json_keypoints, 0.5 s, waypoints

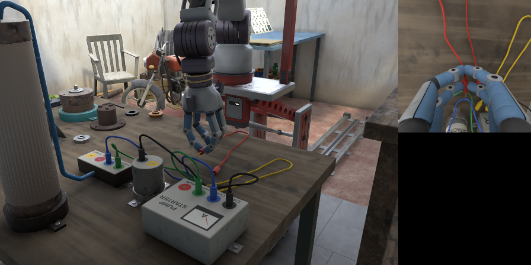R 791 254 55, -6 9 -99, -6 99 9, 0, tips 19 -4 145, 18 4 146, -18 12 145, -18 -9 145. Camera 1405 702 395, -73 -57 -38, -61 80 -1
{"arm": {"points": [797.5, 243.2, 174.1, 791.1, 243.7, 53.8, 790.0, 263.6, 55.6], "thumb": [18.7, -4.5, 144.7], "index": [18.4, 4.4, 145.5], "middle": [-18.4, 11.7, 145.1], "ring": [-18.4, -8.9, 145.1]}}

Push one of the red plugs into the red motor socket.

{"arm": {"points": [813.4, 185.4, 249.0, 802.7, 235.3, 140.0, 810.7, 251.6, 148.5], "thumb": [18.7, 23.7, 124.7], "index": [18.4, -36.4, 111.8], "middle": [-18.4, -29.6, 115.4], "ring": [-18.4, 32.6, 113.6]}}
